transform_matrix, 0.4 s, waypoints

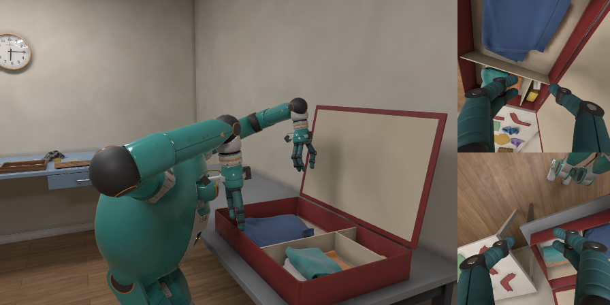R 309 -284 280, 13 5 -99, -30 95 1, 61, tips 0 -40 145, 12 39 147, -12 39 146. L 500 220 313, 17 -15 -97, 62 79 -1, 50, tips 0 34 145, 12 -33 147, -12 -33 147. Base. Camera 432 -1102 608, -18 97 -18, 98 18 0
right matrix: -0.947 -0.297 0.127 0.309 -0.292 0.955 0.051 -0.284 -0.137 0.011 -0.991 0.280; gripper: 0.061; thumb: 0.000 -0.040 0.145; index: 0.012 0.039 0.147; middle: -0.012 0.039 0.146
left matrix: -0.768 0.616 0.173 0.500 0.598 0.787 -0.150 0.220 -0.229 -0.012 -0.973 0.313; gripper: 0.050; thumb: 0.000 0.034 0.145; index: 0.012 -0.033 0.147; middle: -0.012 -0.033 0.147
base: 0.000 0.000 0.000

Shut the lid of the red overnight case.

right matrix: -0.946 -0.297 0.128 0.309 -0.293 0.955 0.049 -0.284 -0.137 0.009 -0.991 0.280; gripper: 0.062; thumb: 0.000 -0.039 0.145; index: 0.012 0.038 0.147
left matrix: -0.742 0.650 0.164 0.459 0.625 0.760 -0.182 0.244 -0.243 -0.032 -0.969 0.317; gripper: 0.049
